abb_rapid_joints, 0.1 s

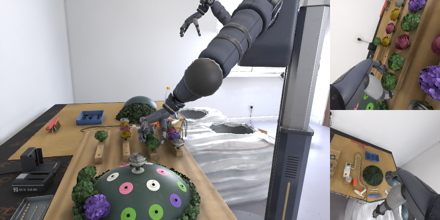R joints 68 77 -28 114 81 -98 30, 456 -393 604, 0 0 -100, 100 0 0, 96, tips 15 -12 123, 21 106 124, 4 106 125, -13 107 122, -28 104 102. L joints 29 51 -75 115 0 -84 72, 414 270 141, -4 36 -93, -99 -10 0, 57, tips 15 -11 124, 24 -83 126, 7 -82 125, -10 -40 66, -21 -39 59. Torso joints 838. Base. Camera 71 1004 471, 36 -90 -24, -93 -37 1
T_ROB_R: MoveAbsJ [68.5,76.8,-28.1,113.9,81.3,-98.2,29.8], vmax, fine, tool0;
T_ROB_R: g_MoveTo 96.0;
T_ROB_R: Set_thumb [14.9,-12.0,123.1];
T_ROB_R: Set_index [21.1,105.6,124.2];
T_ROB_R: Set_middle [3.9,106.3,125.3];
T_ROB_R: Set_ring [-12.6,106.7,121.6];
T_ROB_R: Set_little [-28.1,104.4,102.2];
T_ROB_L: MoveAbsJ [28.8,50.8,-75.3,115.1,-0.3,-83.8,72.1], vmax, fine, tool0;
T_ROB_L: g_MoveTo 56.5;
T_ROB_L: Set_thumb [15.1,-10.8,124.4];
T_ROB_L: Set_index [23.8,-82.7,125.5];
T_ROB_L: Set_middle [6.7,-82.0,125.3];
T_ROB_L: Set_ring [-9.8,-40.1,65.7];
T_ROB_L: Set_little [-21.4,-39.3,59.4];
Set_torso [837.7];
Set_base [0.0,0.0,0.0];

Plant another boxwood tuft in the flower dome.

T_ROB_R: MoveAbsJ [68.7,76.6,-28.1,113.7,81.3,-98.5,29.8], vmax, fine, tool0;
T_ROB_L: MoveAbsJ [29.5,50.6,-76.8,114.0,-0.4,-83.1,73.2], vmax, fine, tool0;
T_ROB_L: g_MoveTo 48.5;
T_ROB_L: Set_thumb [15.1,-14.8,124.4];
T_ROB_L: Set_index [23.8,-77.7,125.5];
T_ROB_L: Set_middle [6.7,-77.0,125.3];
T_ROB_L: Set_ring [-9.8,-40.1,65.6];
T_ROB_L: Set_little [-21.4,-39.6,59.0];
Set_torso [836.8];
